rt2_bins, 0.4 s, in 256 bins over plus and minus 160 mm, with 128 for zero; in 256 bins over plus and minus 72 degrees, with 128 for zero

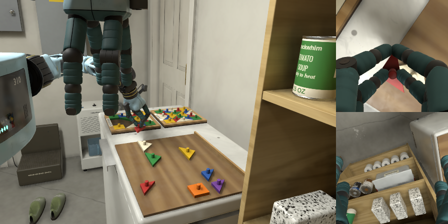R 406 -266 399, 0 0 -100, 0 100 0, 112, tips 19 -66 131, 19 66 131, -19 66 131, -19 -66 131. L 400 392 100, 26 33 -91, 80 -59 1, 0, tips 19 6 131, 19 -7 130, -19 -11 132, -19 13 132. Base. Camera 474 -575 473, 4 95 -32, 100 -3 2

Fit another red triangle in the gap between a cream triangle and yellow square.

0 128 128 128 128 128 128 0 128 128 128 128 128 128 128 128 128 128 128 128 97 209 120 128 128 128 255 128 128 128 128 128 128 128 128 128 128 128 128 128 128 128
